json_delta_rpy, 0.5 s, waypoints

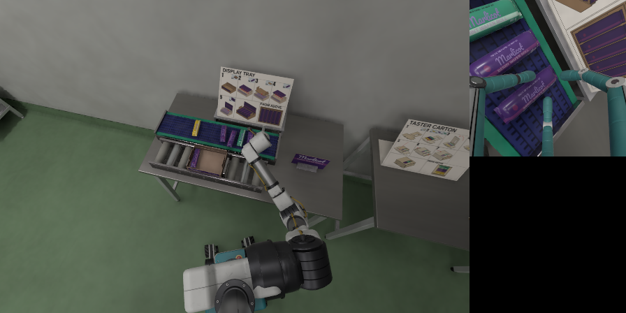R 698 -295 47, 58 -25 -77, 2 -95 32, 44, tips 0 -28 200, 24 14 199, -25 14 200. Base. Head -10 62. Camera 40 -18 1111, 46 -8 -88, -17 -99 0

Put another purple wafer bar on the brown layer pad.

{"arm": {"position": {"x": 3.3, "y": -3.1, "z": -25.8}, "rotation": {"roll": 0.3, "pitch": -0.5, "yaw": 0.1}, "thumb": {"thumb_x": 0.0, "thumb_y": 0.8, "thumb_z": -0.5}, "index": {"index_x": 0.2, "index_y": 0.0, "index_z": 0.0}, "middle": {"middle_x": 0.1, "middle_y": -0.2, "middle_z": 0.0}}, "base": {"forward": 0.0, "left": -0.3, "turn_left": 0.0}, "head": {"pan": 0.1, "tilt": 0.0}}
